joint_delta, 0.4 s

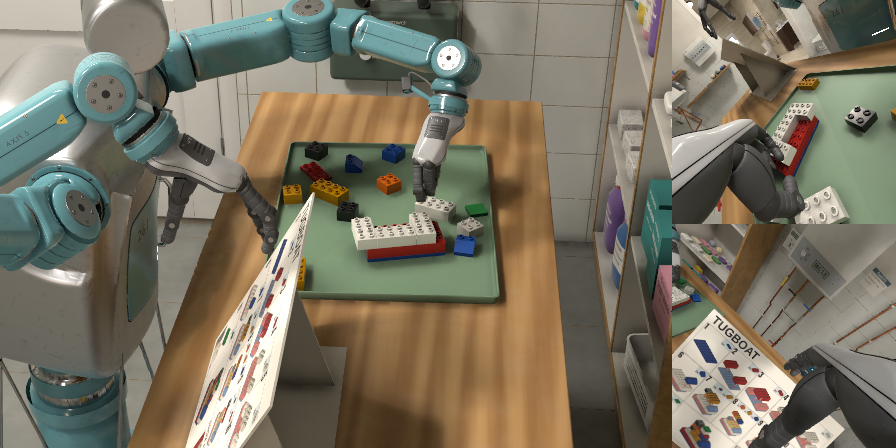R joints 52 124 5 113 123 -81 22, 369 -392 321, 0 0 -100, 100 0 0, 96, tips 15 -12 123, 21 106 124, 4 106 125. L joints 114 28 -101 59 136 -78 -78, 605 141 63, 0 0 -100, 24 97 0, 15, tips 18 -26 107, 17 -68 108, 7 -43 74. Torso joints 170. Base. Camera 620 -1457 1036, -9 84 -54, 100 10 -1

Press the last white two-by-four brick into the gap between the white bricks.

R500499499500500500500500 L464435511305496359321500t500499500i500500500m500500499 B500500500
